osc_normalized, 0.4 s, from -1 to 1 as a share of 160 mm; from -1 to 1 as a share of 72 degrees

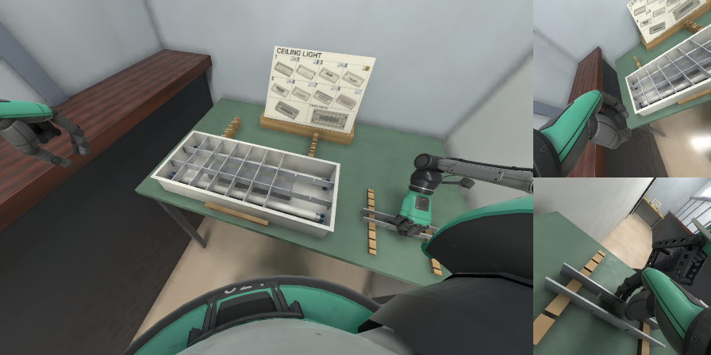R 212 -506 29, -7 4 -100, -86 50 8, 4, tips 15 38 125, 24 56 126, 7 56 125, -10 40 66, -21 39 59. L 408 309 340, 0 0 -100, -94 35 0, 18, tips 15 -30 124, 24 -63 125, 6 -64 125, -10 -40 66, -21 -40 59. Base. Head -12 51. Camera 86 -16 593, 59 -13 -79, -20 -98 1

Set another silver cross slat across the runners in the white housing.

[0.000, 0.000, 0.031, 0.000, 0.000, 0.000, 1.00, 0.018, 0.153, -0.074, -0.015, -0.070, -0.033, -0.009, -0.064, -0.037, 0.000, 0.001, -0.012, 0.001, -0.001, -0.009, 0.000, 0.000, 0.000, 0.000, 0.000, 0.000, 0.62, 0.000, 0.000, 0.000, 0.000, 0.000, 0.000, 0.000, 0.000, 0.000, 0.000, 0.000, 0.000, 0.000, 0.000, 0.000, 0.000, 0.000, 0.000, 0.000, 0.000]
